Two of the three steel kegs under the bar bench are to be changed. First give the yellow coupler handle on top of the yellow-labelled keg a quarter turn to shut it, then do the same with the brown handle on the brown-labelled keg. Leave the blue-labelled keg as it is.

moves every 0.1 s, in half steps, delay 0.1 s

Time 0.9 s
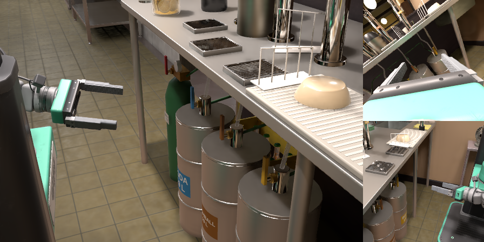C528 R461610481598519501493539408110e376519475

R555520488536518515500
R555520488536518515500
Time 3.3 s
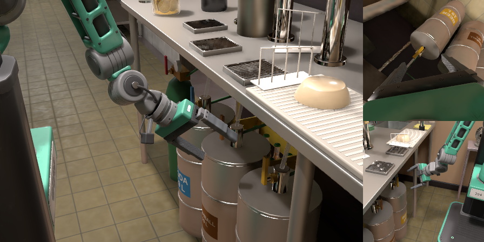C528 R522634468574565514438560550110e442502448

R547516488539514508500
R545516489539514508500
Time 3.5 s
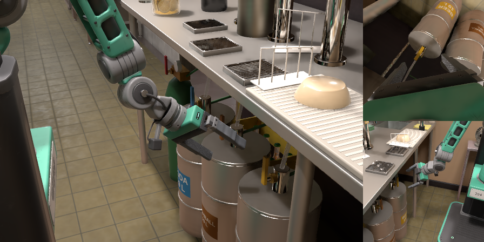C528 R526635467574565517439554558110e446503444

R545514489539514508500
R541514489536514507500
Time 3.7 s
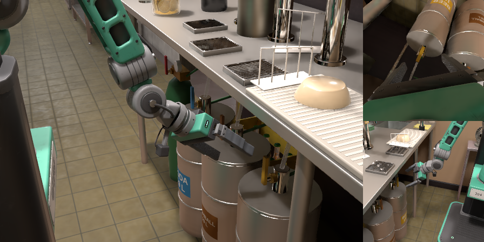C528 R530637466573565522441544568110e450505440

R532512489530512506500
R525508493524508505500
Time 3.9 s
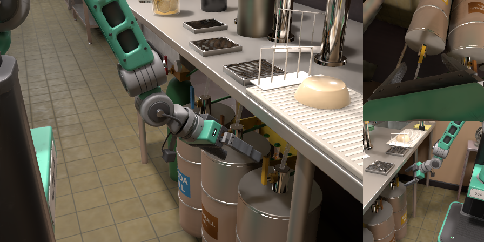C528 R534638465573564525443535575110e454507437

R515504495515504503500
hold
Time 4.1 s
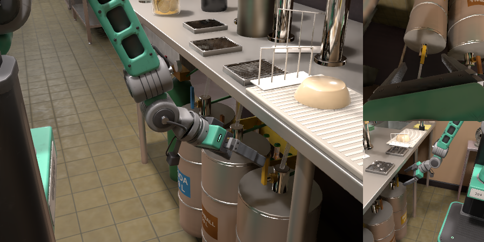C528 R536638464573563528445530578110e456508435

R500500500
hold
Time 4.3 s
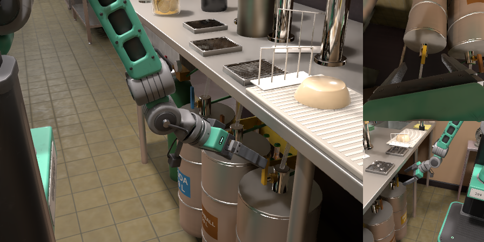C528 R536638464573563528444529578110e456508434

hold
R511502506507504503460
R525506511511510504460
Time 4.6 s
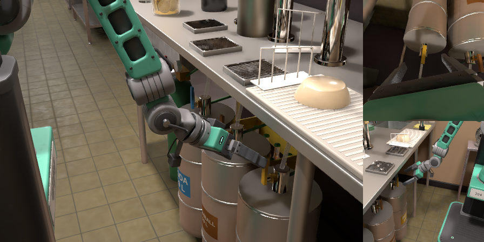C528 R536638464572563528445529578110e456508434

R538512515518516506460
R545516517522520510500
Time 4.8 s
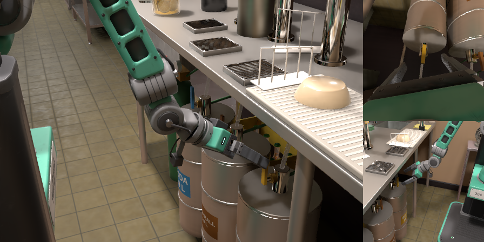C528 R539639465573563528447524581110e458510435

R547516519524520509500
R545516519522520510460
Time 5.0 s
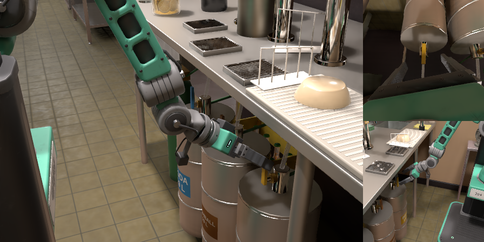C528 R545641468572563528454514588092e460513436

R536518515518516508460
R529516512516514507460
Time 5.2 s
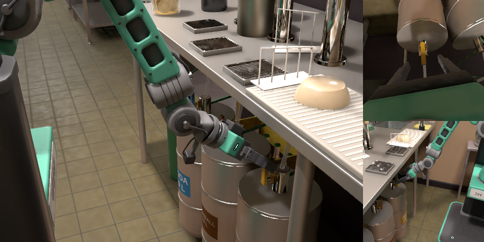C528 R548642469572563528458508590079e462515437

R518512506511510504460
R511508506509508502460
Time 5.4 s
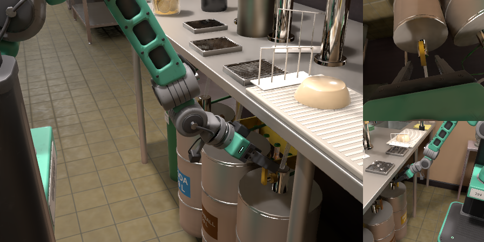C528 R550644470572563528462502592061e464517438

R506504499509508502460
R505502495513510503460
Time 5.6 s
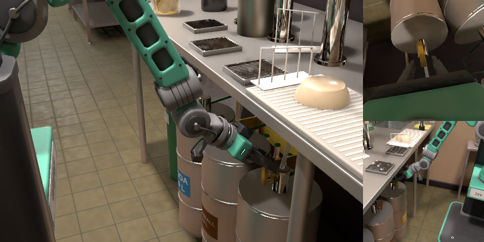C528 R552645470573563528465499594038e464518438

R506500489519516504462
R505502487528522504500
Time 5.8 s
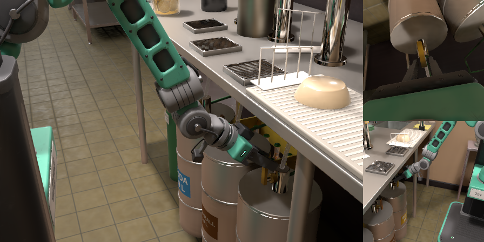C528 R552645470573562528468495595025e465518438

R508502480532524506500
R509504476532526508500
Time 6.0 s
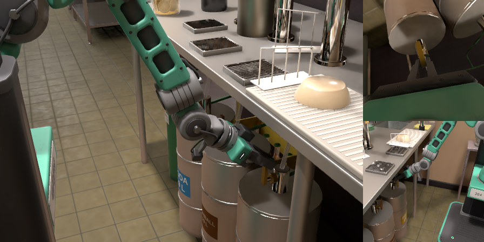C528 R552645469574560530476483596017e466519437

R509506476535528509500
R509508476535528509500
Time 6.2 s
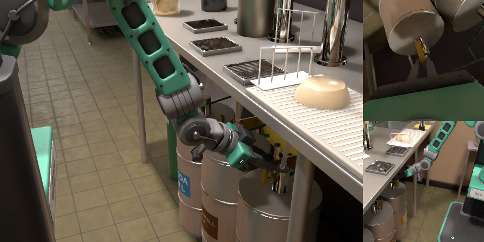C528 R553645467575559530482475595017e467520435

R510510478535528511500
R508510480535526511500
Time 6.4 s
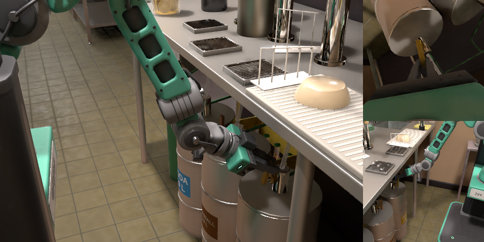C528 R554646465577557530492461592017e468521433

R508512480537526511500
R508514480539528510500
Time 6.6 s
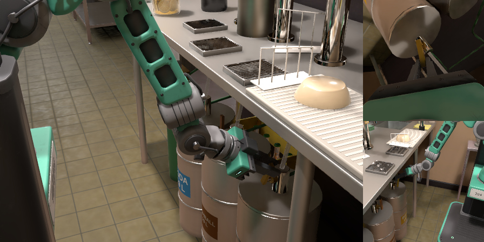C528 R554646464577556531498454589017e469522432

R508516480539528508500
R508518482538528506500
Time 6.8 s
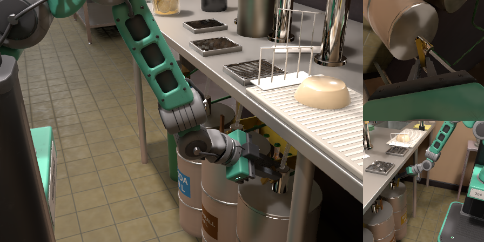C528 R555647462577555531507444583017e470524430

R508520482540526506500
R509522484540526504500
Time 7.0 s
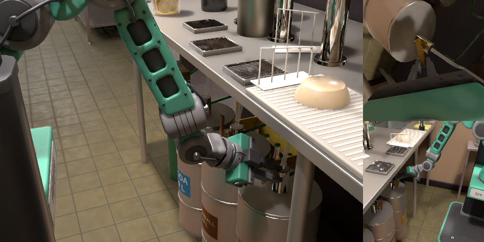C528 R556649460578554531515435575017e471526429

R507524484540524504500
R507526486540524504500
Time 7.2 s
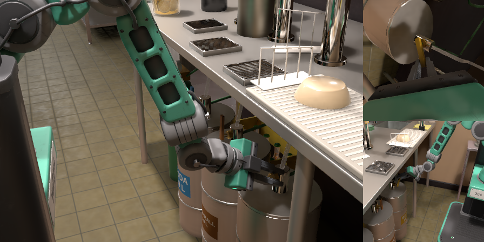C528 R556650459579552532522427565018e473529428

R506530489540524504500
R504530491540524504500
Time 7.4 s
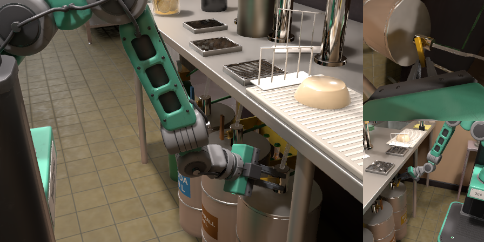C528 R557652458580550533527421554018e475532426

R503532493540524506500
R503534495542524505500
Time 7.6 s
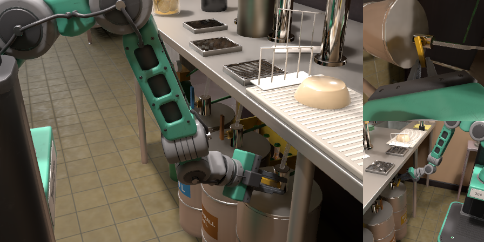C528 R557655457582547533532415542018e476536424

R502536498540524506500
R500536500539522508500
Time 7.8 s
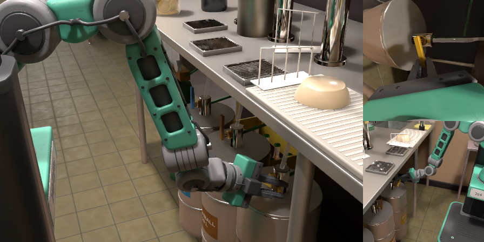C528 R558657456583544534536411529018e478540423

R498532502532518508500
R496526503524516507500
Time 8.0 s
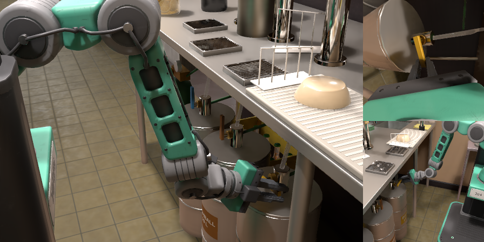C528 R558659456584543534539409516018e479543422

R496520503
hold
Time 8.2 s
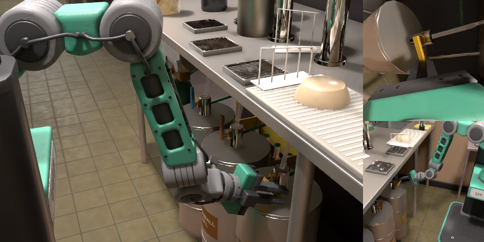C528 R558660456585541533540409510018e479544423

R496520503508504507500
hold
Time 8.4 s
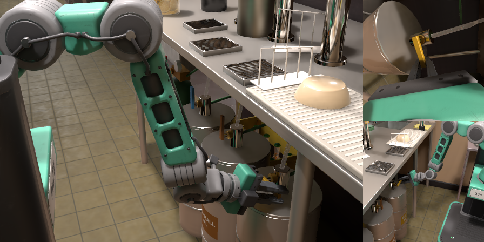C528 R558660456585540533540409510018e479544423

hold
R495522503506504507500
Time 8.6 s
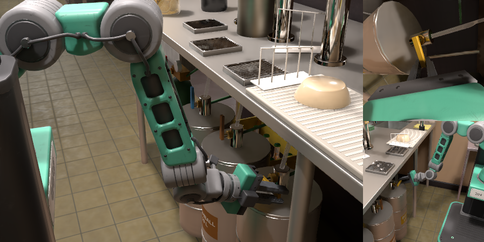C528 R558660456585540533539409509018e479544423

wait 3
R496514503501502506536
R496508503497498505500
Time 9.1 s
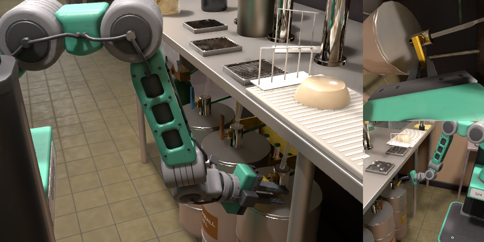C528 R558660456585540533540409509018e479544423

R496504503495496503500
R494500501492496502500
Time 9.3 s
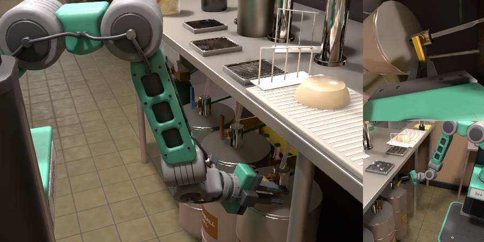C528 R558660456585541533539409512018e479544423

R490498500490494500500
R485490495485490497500
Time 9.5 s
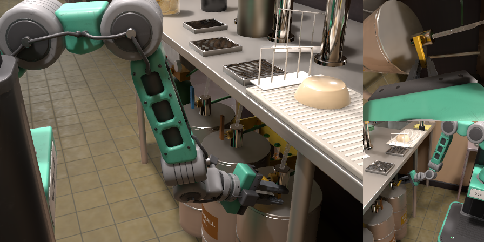C528 R557660456585542533539409514029e478543424

R469486488479486496500
R456478487470480494500
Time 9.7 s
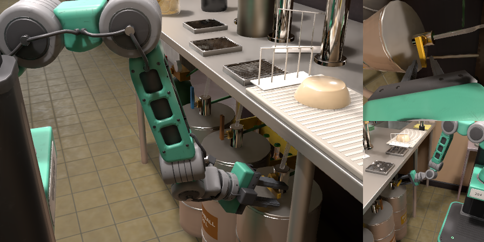C528 R555658455584543534537410523052e478541422

R440472494466478493500
R430466509463476491500
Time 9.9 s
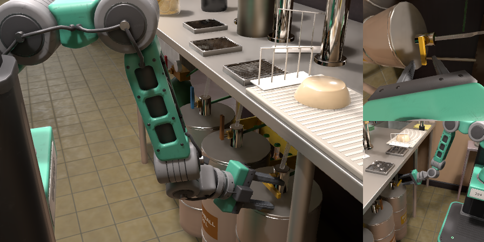C528 R549656454582545535533413536054e476536420

R424464536465478491500
R427464562465478491500
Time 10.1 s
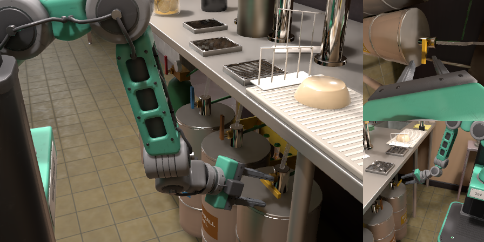C528 R542652457581547535527417549054e473531422

R434468585463476491500
R443470596463476491500
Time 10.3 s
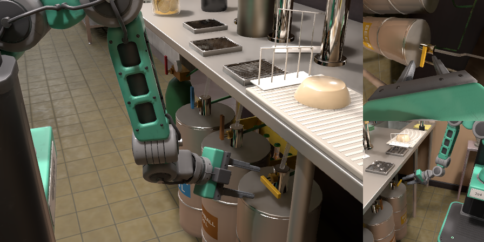C528 R535649464579549536520423561054e469525430

R452472600464478493500
R456474603465478491500
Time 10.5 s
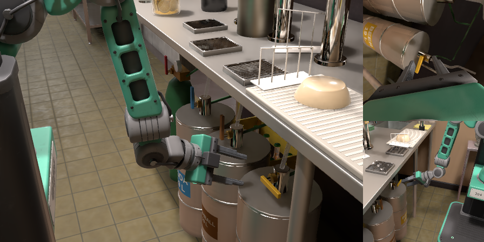C528 R531647472578551536515429569054e463520442

R461474604465478491500
R460476602463478491500
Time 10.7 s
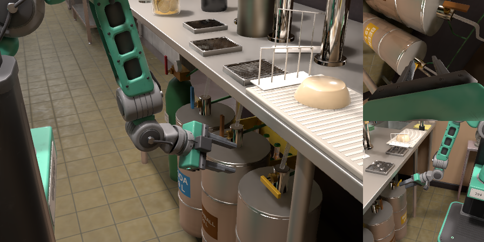C528 R527645482577553536507437577054e456517452

R463474604463480491500
R463478604463480491500
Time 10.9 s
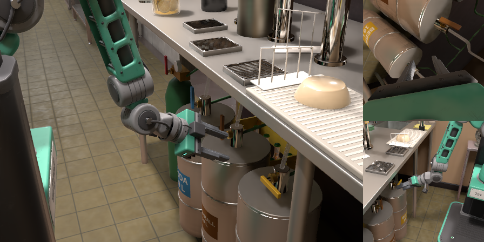C528 R523642492576555535499447585054e448515459

R470480609465478491500
R476484609463478491500
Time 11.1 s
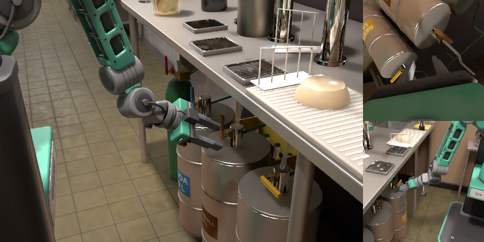C528 R519639505575557534489460591054e442514464

R491492602463478491500
R504498589464478493500
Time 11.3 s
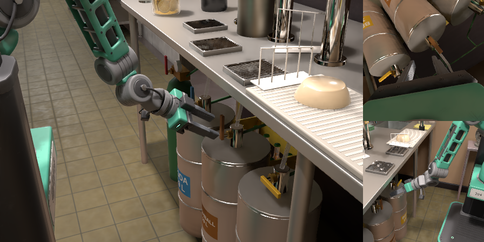C528 R518638513574559532483469594054e439515469

R521504569464476493500
R527510551466478493500
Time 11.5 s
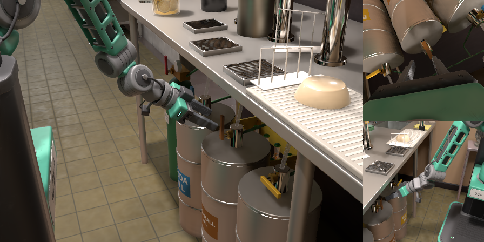C528 R519638523573561530473485595054e438517471

R529512529472482494500
R522508516481486496500
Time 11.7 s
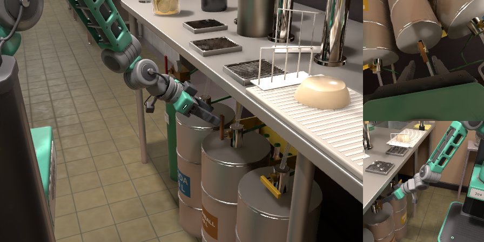C528 R521640525573562529468493595054e440519473

R513504505
hold
